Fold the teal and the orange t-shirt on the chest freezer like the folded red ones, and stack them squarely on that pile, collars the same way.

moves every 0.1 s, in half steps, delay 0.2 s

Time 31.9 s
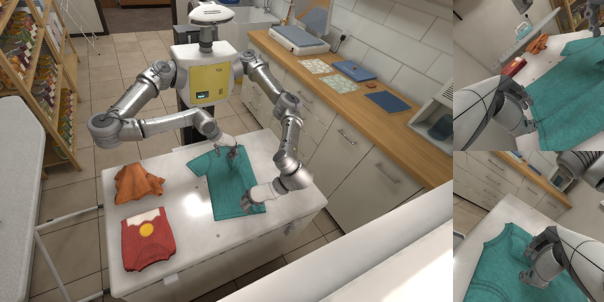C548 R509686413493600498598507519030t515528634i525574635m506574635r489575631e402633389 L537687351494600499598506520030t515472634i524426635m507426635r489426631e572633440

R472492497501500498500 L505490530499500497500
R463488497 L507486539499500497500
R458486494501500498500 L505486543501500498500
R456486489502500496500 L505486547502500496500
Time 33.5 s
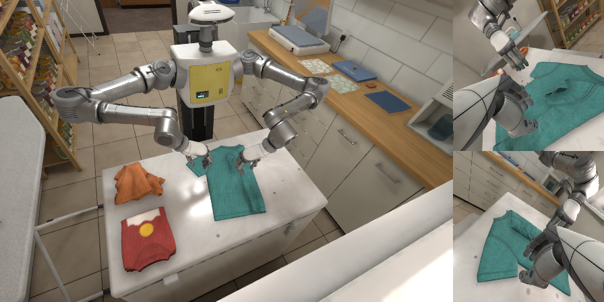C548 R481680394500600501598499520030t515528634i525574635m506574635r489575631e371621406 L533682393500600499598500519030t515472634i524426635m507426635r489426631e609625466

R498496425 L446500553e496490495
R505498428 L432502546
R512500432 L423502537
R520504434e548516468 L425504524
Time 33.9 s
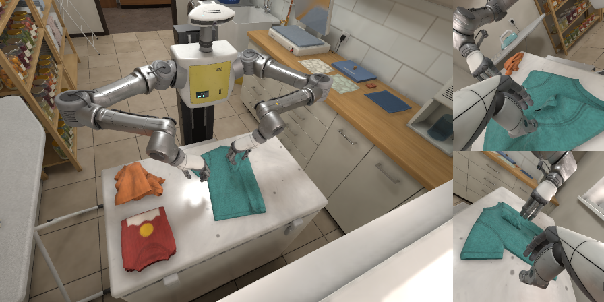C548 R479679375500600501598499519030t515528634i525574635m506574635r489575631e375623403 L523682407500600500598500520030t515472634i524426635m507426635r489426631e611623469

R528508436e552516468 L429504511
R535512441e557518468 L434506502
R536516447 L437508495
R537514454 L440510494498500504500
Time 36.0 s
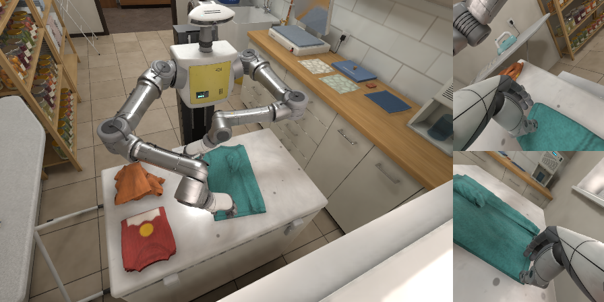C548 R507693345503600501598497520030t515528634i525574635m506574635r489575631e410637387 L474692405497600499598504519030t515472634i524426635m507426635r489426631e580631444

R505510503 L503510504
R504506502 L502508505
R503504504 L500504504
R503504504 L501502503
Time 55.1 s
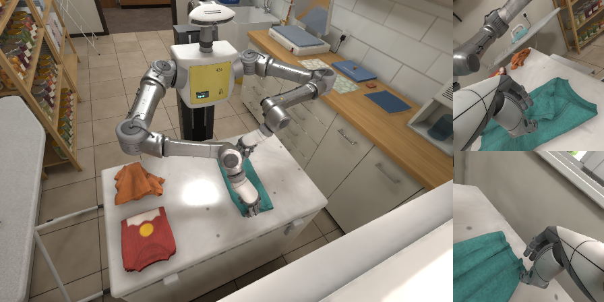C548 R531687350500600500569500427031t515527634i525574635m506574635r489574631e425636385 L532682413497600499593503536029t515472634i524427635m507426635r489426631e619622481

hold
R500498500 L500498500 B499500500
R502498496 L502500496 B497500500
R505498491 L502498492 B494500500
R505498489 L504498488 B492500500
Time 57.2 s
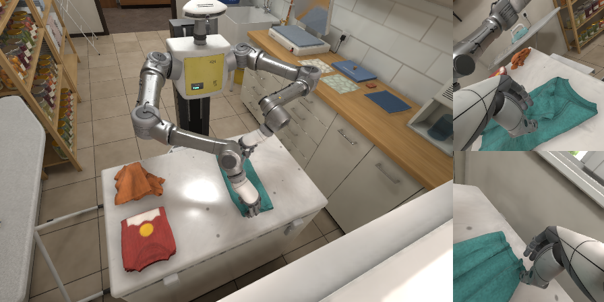C548 R531686350500600500569500427031t515527634i525574635m506574635r489574631e432635405 L532682412497600499593503536029t515472634i524427635m507426635r489426631e606625492

L500498500
hold
hold
hold
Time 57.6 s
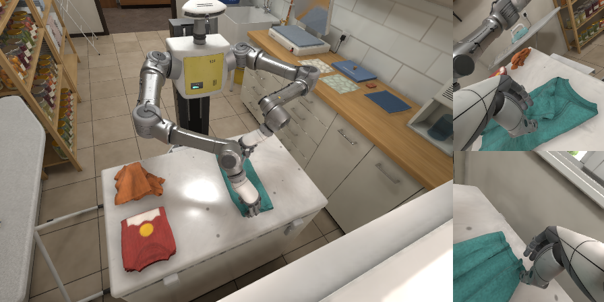C548 R532686350500600500569500427031t515527634i525574635m506574635r489574631e433635406 L532682412497600499593503536029t515472634i524427635m507426635r489426631e605625493

Rt500501500i500501500 L507498490500494500500t500499500r500501500
R498498499503500499500t500503500i500497500m500497500r500497500 L519498476502486501500m500499500r500503500
R499500497504500497500 L526498466502480501500t501490498i500505499m500502500
R499500497504500497500 L530500459502476501500t500499500i500501500m500501500r500501500
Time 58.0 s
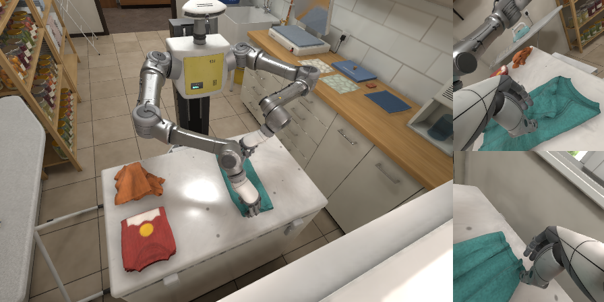C548 R531686350500600500569500427030t515528634i525575635m506574635r489574631e433635406 L533682410497600499592503539029t515472634i524427635m507426635r489426631e605625493

R497500496504500497500t501507499i500498500 L532500451503474499500t500497499
R497498496504502497500t500501500i500500501 L534498448503472499500t501487497i500506499m500504499e482494477
R497500496504502497500t500503499i500499500m500499500 L534498443502468501500t500501500i501500500m500501500
R499500497504500497500t499497500 L535498440502466501500t500499500i500502500m500501500r500501500
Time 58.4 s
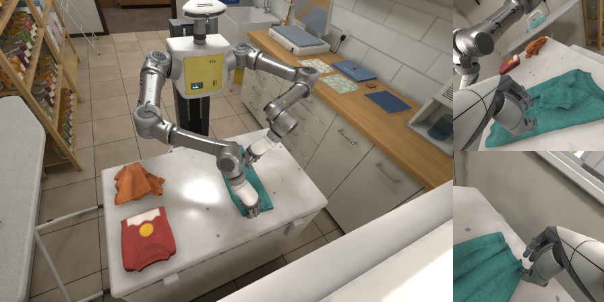C548 R532687348502600504569501427022t516533634i525571635m506571635r489571631e433635406 L540682400496600501583502555023t516468633i524428635m506428635r489428631e603626491

R498502499505500498500 L533500436504464500500t498509502i500497501
R498502499506500496500 L528500436503464499500m500500501
R498502499 L523500433503464499500
R497502501504502497500 L518500435503464499500e457496458
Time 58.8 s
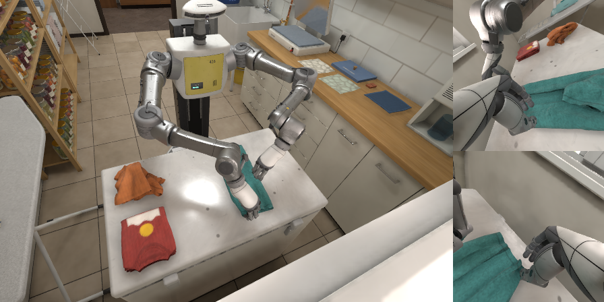C548 R532688348504600507568503427023t515531634i525570635m506570635r489571631e434636406 L548682387495600504566501575021t516467634i525430635m507429635r489429631e599625486

R499504502 L513506435503464499500e451502455
R501504503502500501500 L512510437502466501500e449508456
R501504503 L509518442502468501500
R503504504 L509520446503470499500
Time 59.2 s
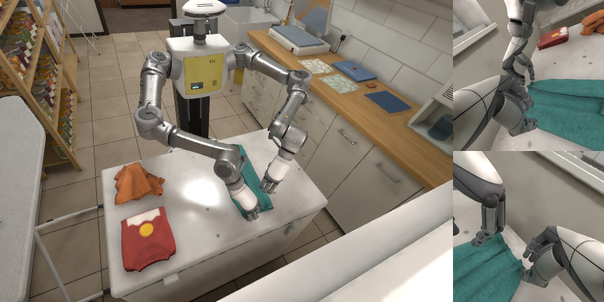C548 R532689347505599510568504427023t515531634i525570635m506570635r489571631e434636406 L552684372493600506544498590024t515470634i525429635m507429636r489429631e591624478

R503506504 L508520450501472498500
R503504504502500501500 L505518455501474498500
R503502504 L504516466501478498500
R501500503 L502512474500484500500
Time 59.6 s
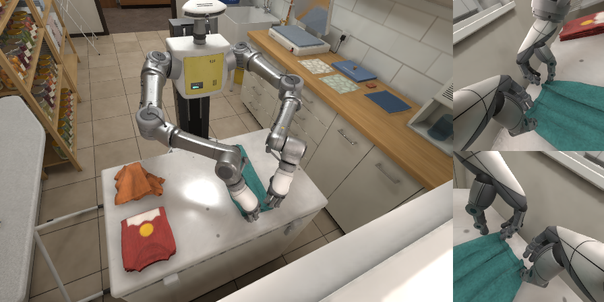C548 R532690347505599510568505427023t515531634i525570635m506570635r489571631e435637407 L554688360491599507523496597024t515470634i525429635m507429636r489429631e580627469

L500506487500492500500
hold
R500498504
hold
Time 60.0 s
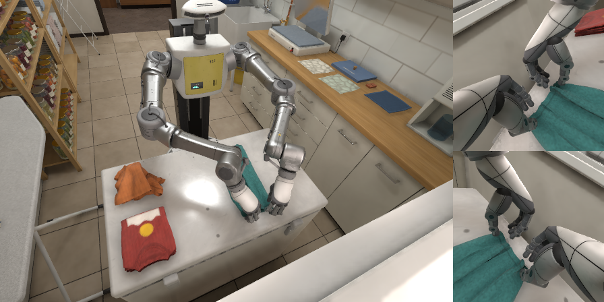C548 R533691347504599511568505427023t515531634i525570635m506570635r489571631e436637407 L555691354490599507514494599024t515470634i525429635m507429636r489429631e571630464

hold
hold
L499496506
hold
hold
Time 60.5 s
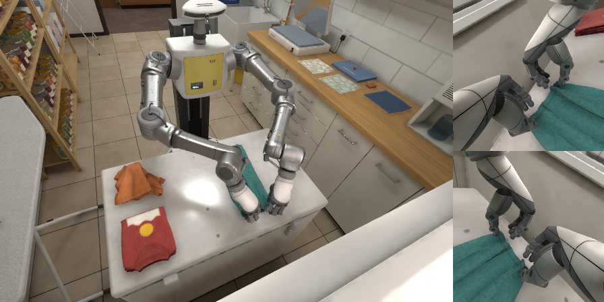C548 R533691347504599511568505427023t515531634i525570635m506570635r489571631e436637407 L555691354490599507514494599024t515470634i525429635m507429636r489429631e571630464

hold
R500504504 L499504506
R500514504499500502500 L498512508498498499500
R501522507 L498514508
R501522507 L498510508
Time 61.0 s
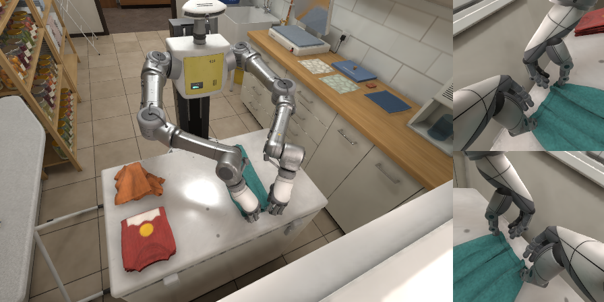C548 R533691348504599511568505427023t515531634i525570635m506570635r489571631e436638407 L555691355490599507514494599024t515470634i525429635m507429636r489429631e571630464

R501520507 L498508508
R500514504 L499506506
R500508504 L500506504
R498508504 L500506504
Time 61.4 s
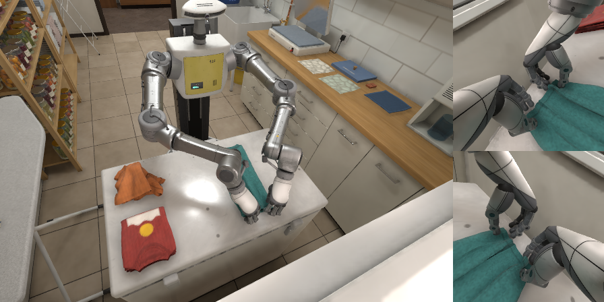C548 R533696348504599511568506427023t515531634i525570635m506570635r489571631e437640407 L555694355491599506513495599024t515470634i525429635m507429636r489429631e573631465

R498508504
Rt500499501
R499504502t500502500r500498500 L499500502
Rt500507499i500497500m500498500r500495500 L499502502
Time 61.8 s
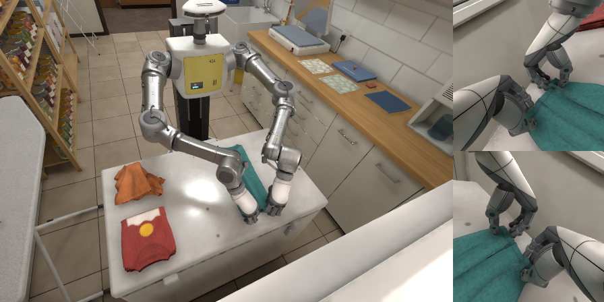C548 R533698348504599511568505427023t515531634i525570635m506570635r489571631e437641407 L555696355491599506513495599024t515470634i525429635m507429636r489429631e572632465

Rt501511497i499494499m500497499r500495500 L498502504
Rt501509498i499496499r500496500
R499502502t500503500r500497500 L500500504
Rt499498501i500501501m500500501 L500502504
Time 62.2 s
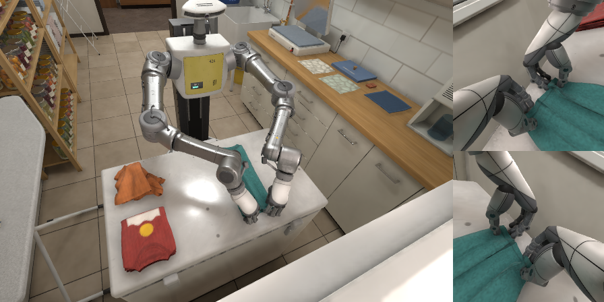C548 R533698348503599511568506427019t516534634i525569635m506569635r489568631e437641407 L555696355491599506513495599024t515470634i525429635m507429636r489429631e572633465

Rt499497501i501502501
Rt499497501r500499500
Rm500499500r500499500
Rt499497501
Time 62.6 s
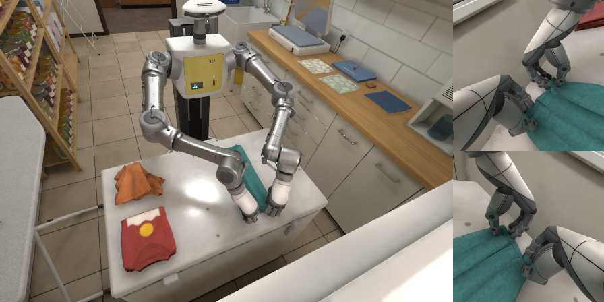C548 R533698348504599511568506427013t517538633i524567635m506568635r489564631e437641407 L555697355491599506513495599024t515470634i525429635m507429636r489429631e572633465

Rr500499500
hold
Rt499497501 L498500504
L498502504
L498504504
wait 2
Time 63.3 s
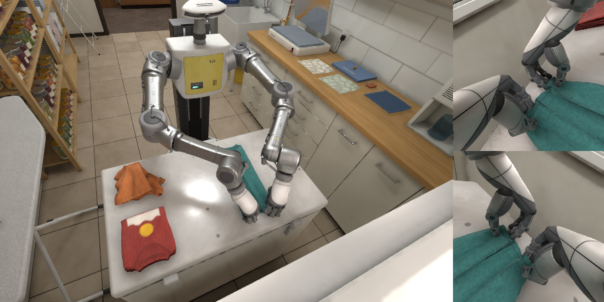C548 R533698348504599511568505427014t516537633i525568635m506567635r489563631e437641407 L555697355491599506513495599024t515470634i525429635m507429636r489429631e572633465

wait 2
R496504503t500507498i499495499m500497499 L499500506t501497500i500503500m500504500r500504500
R495504506t502522492i498486496m500493498 L500502509t501495500i500505500m500506500r500505500
R494504508t504535482i497479491m500488495 L499502511r500505500
R494504508t504534481i498480491m500488495r500498500 L501502512t501496500i500505500m500506500r500505500
R494502508t504532482i498480491 L501504512t501496500i500505500m500506500r500505500
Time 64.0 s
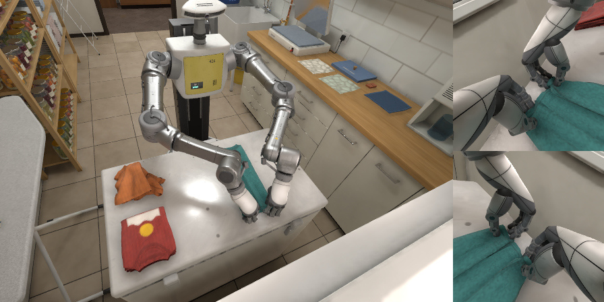C548 R533698349504599511568506427004t518543632i524562634m506565634r489563631e437641407 L555698356491599506513495599019t516468634i525432635m507433636r489432631e572633465

R494502508t504531482m499490496r500498500 L501504512i500505500m500506500r500505500
R494504508t504531482i495479491m499489496r500498500 L501504512t500497501i500506500m500506500r500506500
R495504506t504531482i496478490m499488496r500498500 L499504511t500497501i500506500m500506500r500506500
Rt504531482i496477490r500498500 Lt501496500i500507499m500506499r500506500
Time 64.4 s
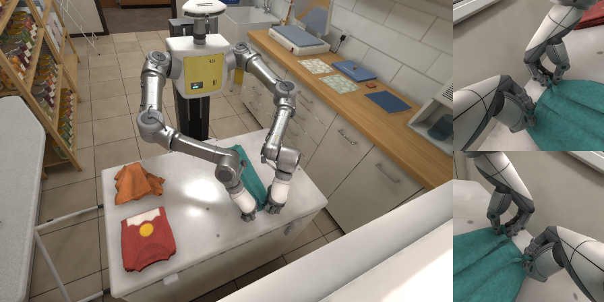C548 R532698350504599511568505427000t518548630i526562634m507562634r489561631e435642407 L555698357491599506513495599007t516462634i525437636m507439636r489438632e575633466

R496506503t504532481i496476489m500488495r500498500 Lt501495500i500507499m500507499r500506500
Rt504531481 Lt501494500i500507499r500505500
Rt504531481i500474488m500489495 Lt500499500m500503499
Rt504531482i494476489m499488495r500498500 L502506505t502480493i497511496m499508496
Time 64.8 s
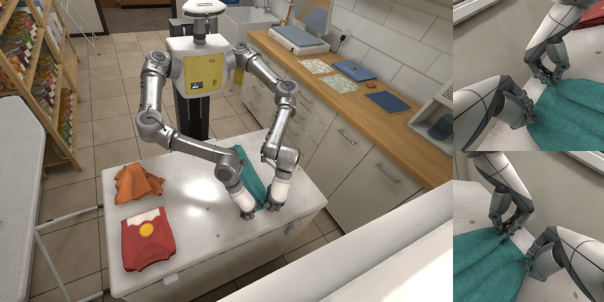C548 R532698350504599510568505427000t519549630i521563635m506560634r489558631e434642407 L555698358491599506513495599000t517459635i525443636m507444636r489445632e576633467

Rt504531482 Lt505463483i494520491m498514493
Rt504531481 Lt507451472i492527486m498518490
Rt504532481i493476488m499487494r500499500 Lt507452472
Rt504532481 Lt507453472m502513492r500499500
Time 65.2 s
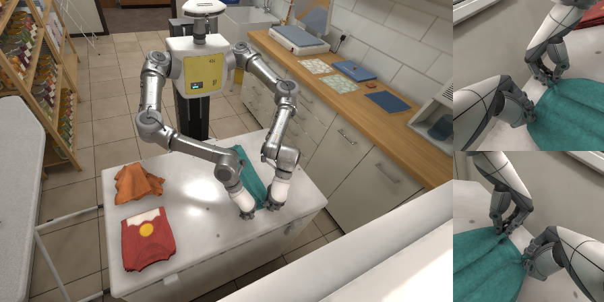C548 R531698350504599511568505427000t519550630i526561635m506560634r489557631e434642407 L555698358491599506513495599000t517459635i526445636m507445637r489448632e576633467

Rt504532481 Lt507454472
Rt504532480r500499500 Lt507454472
R498500504t504532480m501487494 L498498504t507454472
R496488507t504532480 L498486508t507454472
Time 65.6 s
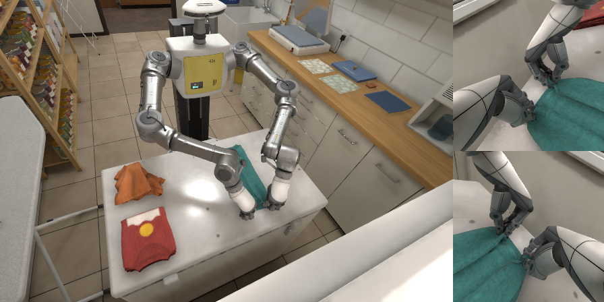C548 R531698350504599510568505427000t519551630i528561635m505560634r489556631e434642407 L555698358491599506513495599000t517457635i526444636m506448636r489449631e576633467

R496474512t504532481 L496474512t507454472
R494464515t504532480i493475488 L494464515t507454472
R494458517t504532480m498486493 L495458518t507454472
R494458517t504532480r500499500 L494458520t507454472
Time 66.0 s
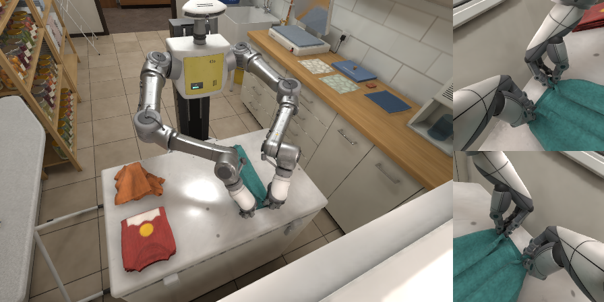C548 R531695352504599511568505427000t519551631i528561635m507560635r489555631e432641407 L555695359491599506513495599000t517457635i526444636m506448636r489449631e578631468

R494458520t503530483i495475489m499486494 L494460520501500503500t507454472
R494458521t502523488i496479491m501490496 L493458523t507454472
R492456525t501515493i497483493m502493497 L493456528t507454472
R490452529501500498500t500511495i497485494m501493497 L489452530t507454472e515470514
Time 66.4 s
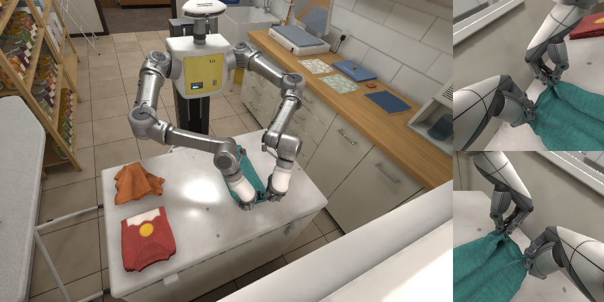C548 R530686355504599510568505427000t519551631i525562636m505559635r489554631e429636406 L553686363490599506513495599000t517457635i526444636m506448636r489449631e582626471

R488450532499500497500t500511495 L488452532t507454472e514468516
R486450536t500512495e480474499 L489450535498500499500t507454472e518468518
R484454539t501514494i497484493e480474499 L486454540497500501500t507454472
R485458542500500500500t501518491i497481492m500491495e480480499 L485456542t507454472
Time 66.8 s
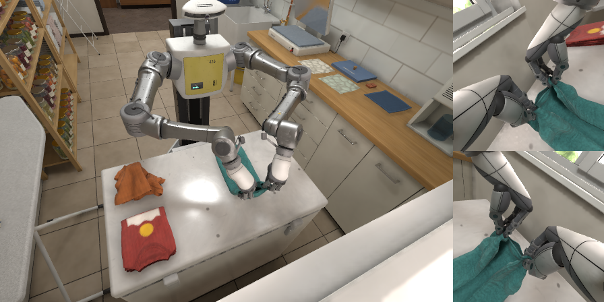C548 R528676361505599510568504427000t519551631i525562636m506559636r489554631e424632405 L551676369490599506513496599000t517457635i526444636m506448636r489449631e587618475

R486464545498500499500t502522489i496479491m500490495e479486501 L483464545t507454472
R483468547t503526486i495477490m500488494e477482502 L482468549497500501500t507454472
R480472553498500499500t503530482i494475488m500487493e477488502 L482472553t507454472
R480470557499500497500t504533479i495472486m500486492e474488502 L480470557497500501500t507454472
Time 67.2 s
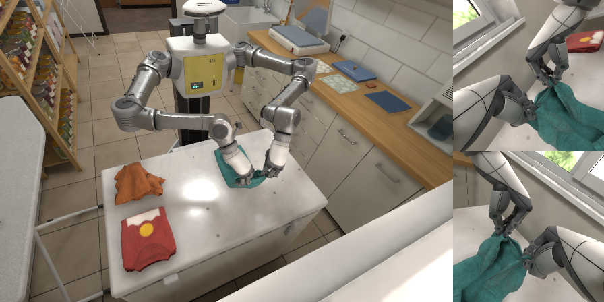C548 R524668370506599508568502427000t519551631i526562636m506559636r489554631e418627405 L548667378490599504513497599000t517457635i526444636m506448636r489449631e593611482

R478476561499500497500t504533479r500499500 L478476561t507454472
R475484561498500499500t504533479m499485492 L478484561499500502500t507454472
R476488560498500499500t504532480 L479486559497500501500t507454472
R479496559499500497500t504532480i495471486 L478496561497500501500t507454472
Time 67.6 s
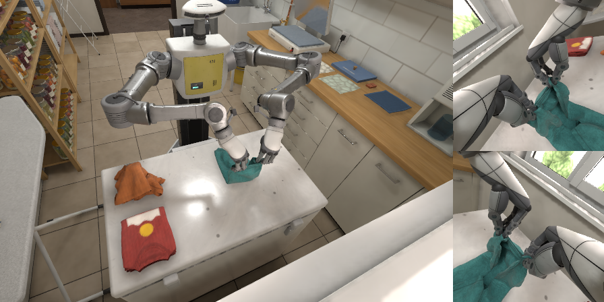C548 R520662383508599507568500426000t519552631i525562636m508560636r489553631e410624406 L543662390489599501512500599000t517457635i526444636m506448636r489449631e600608490

R479504559t504533479 L478504561497500501500t507454472
R477510558498500499500t504533479 L479512559t507454472
R478516556498500499500t504533479 L478518556499500502500t507454472
R481520555t503529483i495473488m498486493 L479520554497500501500t507454472e515512519
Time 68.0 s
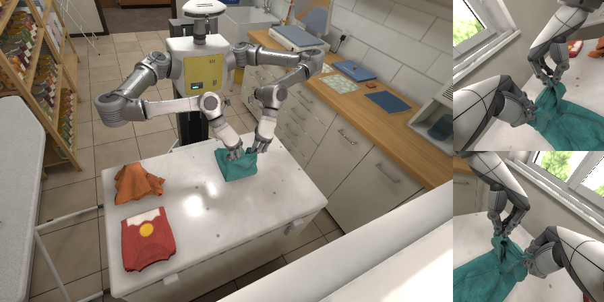C548 R516662394509599505567498426000t519552631i525562636m508560636r489553631e404624407 L539661402489599498512503599000t517457635i526444636m506448636r489449631e605607497

R481522551498500499500t504533479i495471486m498484492 L481522551t507454472e512512515
R483524547t503527484i495475488m498486493 L483522547497500501500t507454472e510518512
R483524543499500497500t502521490i496479491m499488495 L484526544t507454472
R484526539t501513495i497484494m499491496 L484528539t507454472
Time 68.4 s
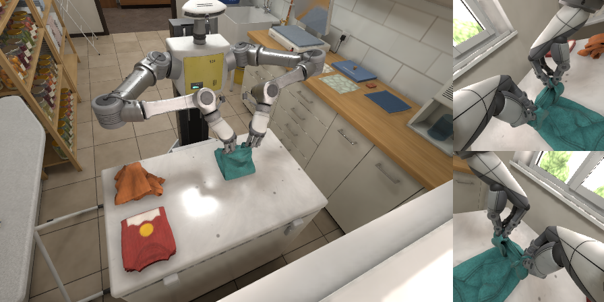C548 R511666405511599503567495426000t519551631i525562637m507560636r489553631e400627408 L535666413489599496512505599000t517457635i526444636m506448636r489449631e609610502

R486528536498500499500t501512495i496485494 L486528536499500502500t507454472
R487530534498500499500t501513495r500499500 L488528532497500501500t507454472
R489530530t501513495 L489530530t507454472
R490530529t501513495e499522502 L488530528t507454472
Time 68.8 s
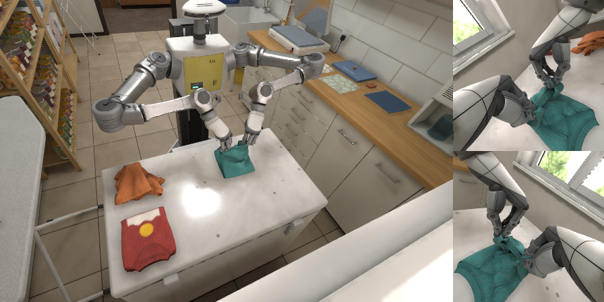C548 R508672414512599502567493426000t519551632i526562637m506560637r489553631e398632408 L532672422488599495511507599000t517457635i526444636m506448636r489449631e611615505

R490526524498500499500t501513495e495518502 L490528524t507454472
R492526520t501513494 L492526520497500501500t507454472
R494518515t501513494 L494518515t507454472
R498506508t501513494 L495508509t507454472
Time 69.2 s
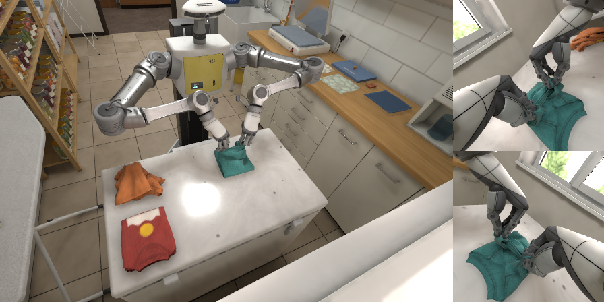C548 R505679420513599501567492426000t519552632i526562637m506560637r489552631e397637409 L529679428488599493511508599000t517457635i526444636m506448636r489449631e613621506

R498502504t501513494 L498500504t507454472
Rt501513494 Lt507454472
Rt501513494 Lt507454472
Rt501513494 Lt507454472
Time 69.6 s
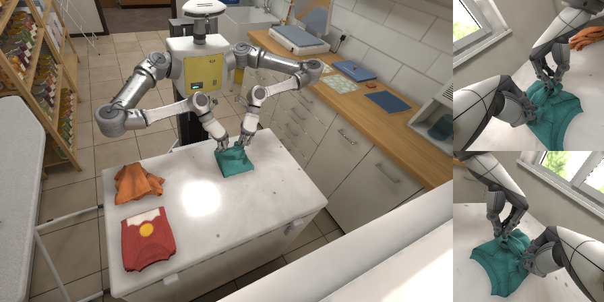C548 R505681421513599501567492426000t519552632i526562637m506560637r489552631e397640409 L529681429488599493512509599000t517457635i526444636m506448636r489449631e613624506

Rt501513494 Lt507454472
Rt501513494 L500500500t507454472
Rt501513494 Lt507454472
Rt501513494 Lt507454472
Rt501513494 L499498502t507454472
Rt501513494 Lt507454472
Rt501513494 Lt507454472
Rt501513494 Lt507454472
Rt501513495i497484494e497502501 L499500502t507454472e499496497
Rt501513495 Lt507454472
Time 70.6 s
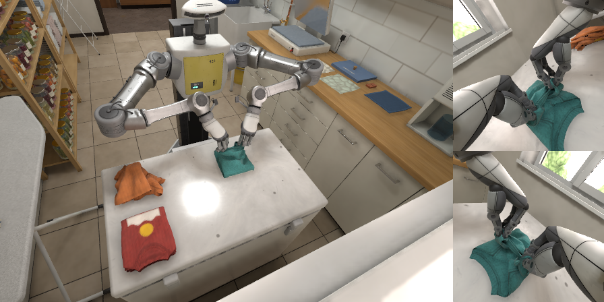C548 R505681421513599501567492426000t519551632i526562637m506560637r489552631e397640409 L529681429488599493511509599000t517457635i526444636m506448636r489449631e613624506

R499500502t501513494e499498502 Lt507454472e499498497
Rt501513494e499496502 Lt507454472e499496497
Rt501513494m500490495e498494504 Lt507454472e499496497
Rt501513494e497496505 Lt507454472e499498497
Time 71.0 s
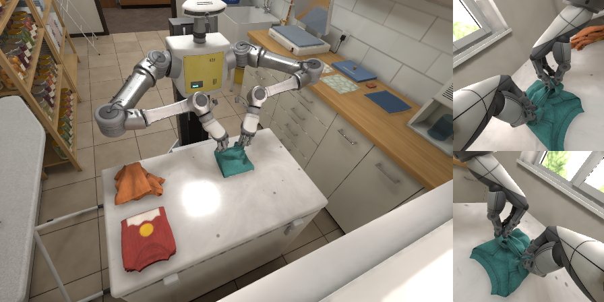C548 R505681421513599501567492426000t519552632i527562637m506560637r489552631e397640409 L529681429488599493511509599000t517457635i526444636m506448636r489449631e613623506

Rt501513494e497494505 Lt507454472e499496497
Rt501513494e497494505 L499502502t507454472e497496496
Rt501513494i496484494e496492507 Lt507454472e498496499
Rt501513494e496490507 Lt507454472e498494499
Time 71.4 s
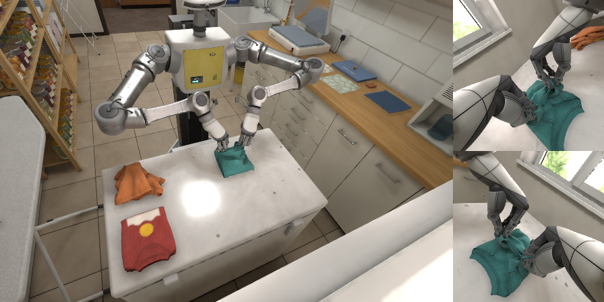C548 R505681421513599501567492426000t519551632i527562637m507560637r489552631e397638410 L529681429488599493512509599000t517457635i526444636m506448636r489449631e613622506

Rt501513494e496490507 Lt507454472e497494501
Rt501513494e495490509 Lt507454472e496494500
Rt501513494e497488510 Lt507454472e496492500
Rt501513494e497486510 Lt507454472e495492502
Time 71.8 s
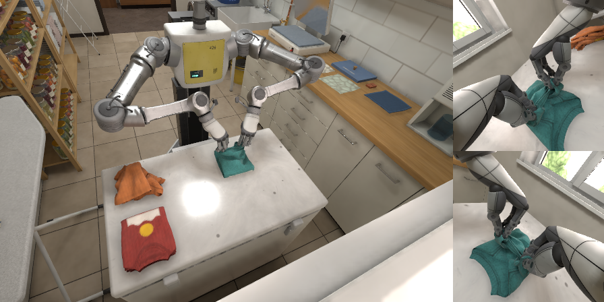C548 R505681421513599501567492426000t519551632i527562637m507560637r489552631e396636412 L529681429488599493512509599000t517457635i526444636m506448636r489449631e612620506

Rt501513494e497486510 L499498502t507454472e495492502
Rt501513494e497488510 Lt507454472e495492502
R499498502499500497500t501513494e498488508 Lt507454472e495494502
Rt501513494e498490508 Lt507454472e496494503
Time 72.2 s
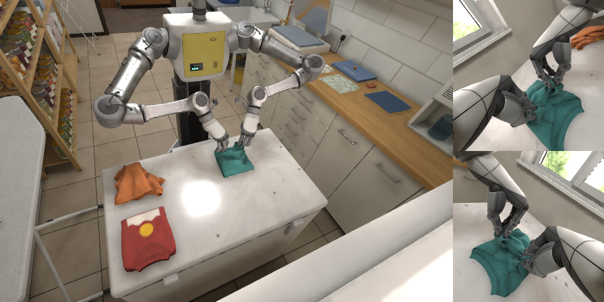C548 R505681421513599501567492426000t519551632i527562637m507560637r489552631e396633414 L529681429488599493512509599000t517457635i526444636m506448636r489449631e612618506

R499498502t501513494e499490506 Lt507454472e497494501
Rt501513495e502490505 L499496502t507454472e496494500
R499496502500500500500t501513495e500492504 Lt507454472e497494501
R499496502t501513494 Lt507454472
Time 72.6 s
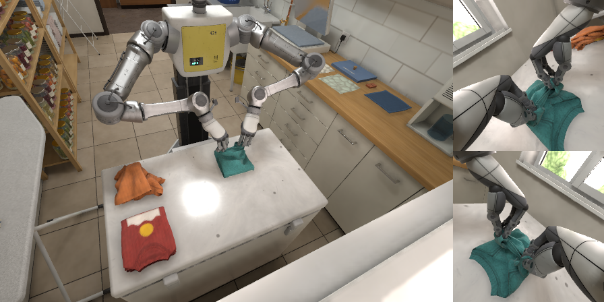C548 R505681421514599501567491426000t519551632i527561637m507560637r489552631e395630415 L529681429488599493512509599000t517457635i526444636m506448636r489449631e611617507

Rt501513494 Lt507454472
Rt501513494 Lt507454472
Rt501513494 Lt507454472
Rt501513494 Lt507454472
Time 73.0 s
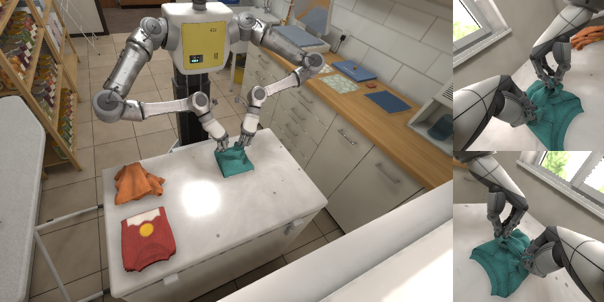C548 R505681421514599501567491426000t519551632i527562637m507560637r489552631e395630416 L529681429488599493512509599000t517457635i526444636m506448636r489449631e610616507

Rt501513494 Lt507454472
Rt501513494 Lt507454472
Rt501513494 Lt507454472
Rt501513494 Lt507454472
R498500504498500499500t501513494 L500498504498500499500t507454472
R496502507496500495500t501514494 L498502508493500501500t507454472
R496504512491502491500t501514494 L496506512488498501500t507454472
R495508513488502489500t501514494 L496508516484498501500t507454472
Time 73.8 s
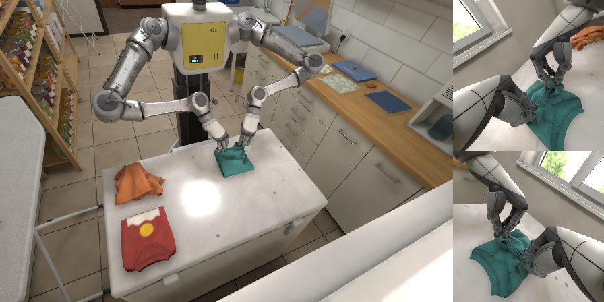C548 R505681421514599500567490426000t519551632i527561637m507560637r489552631e395630416 L529681429488599492512510599000t517457635i526444636m506448636r489449631e611616507

R494512515484502487500t501517492i495482493m499489495 L498510517479498502500t507454472
R494516517483502485500t501518491i495481492 L497516519477498502500t507454472
R494518517483502485500t501517492i496482493 L495518518477498502500t507454472
R493518514482504482500t502522489i496479491m500488494 L496518516476498503500t507454472
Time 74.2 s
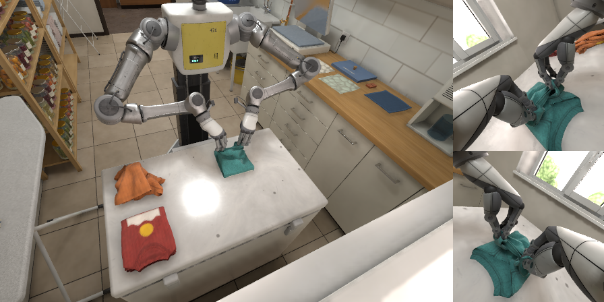C548 R504684424523597490564477427000t519551632i526561637m506560637r489552631e392637421 L529683431487597478510523597000t517457635i526444636m506448636r489449631e611625514

R493518514482504482500t503526486i495477489m500487493e482538536 L498518517476498503500t507454472
R493518514483502485500t503530482i493476488m499485492e484532532 L499518515476496503500t507454472
R495516511486502488500t504530482i492477489 L498518513480498503500t507454472
R495514509489502490500t503529483i495475488 L497516510483498503500t507454472
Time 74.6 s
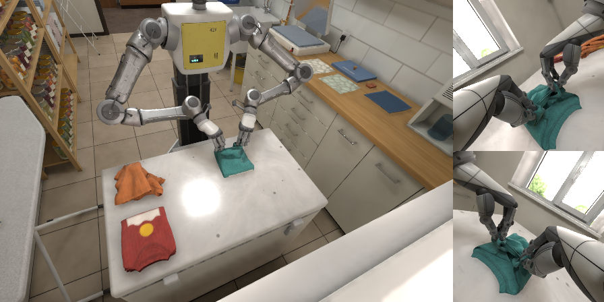C548 R503687426533592478559462429000t519551632i528559636m507560637r489552631e387647428 L528687434486592464508538592000t517457635i526444636m506448636r489449631e609639525

R497510505491500491500t502524487i496478490m501488493 L498512508488498501500t507454472
R498506504t501517492i496482493m501490495 Lt507454472
Rt501513495i498484494m501491496 L499500502497500501500t507454472
Rt501513494 Lt507454472
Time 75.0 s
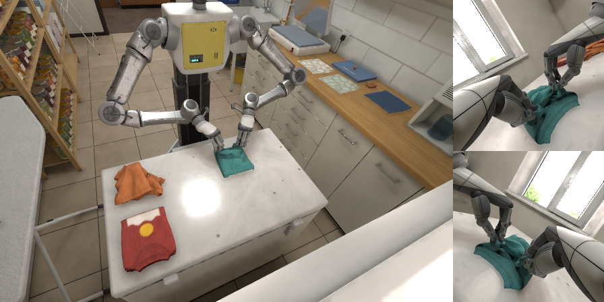C548 R503690427540586469555450433000t519552632i524562637m506559637r489552631e385653434 L528690435485587452506549587000t517457635i526444636m506448636r489449631e606648534

Rt501513494 Lt507454472
Rt501514494r500499500 Lt507454472
R499498502504500502500t501512495i496486494m500492495r500501500 L500498500504500500500t506457475i492527486m500513492r500499500
R499496502511500510500t499500499i497495497m500499497r499508501 L498498499516502499500t503475487i496511495m501502496r500492501e513466466
